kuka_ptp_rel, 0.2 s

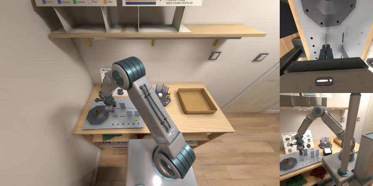R joints -40 42 9 104 -10 35 -36, 410 374 120, 0 1 -100, 100 2 0, 2. Torso joints 603. Base. Head -1 49. Camera 2 150 811, 66 -1 -75, -1 -100 0

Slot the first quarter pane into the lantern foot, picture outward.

PTP_REL {A1 1.94, A2 -5.71, A3 0.74, A4 0.61, A5 1.50, A6 4.99, A7 0.02}
GRIP(0.0)
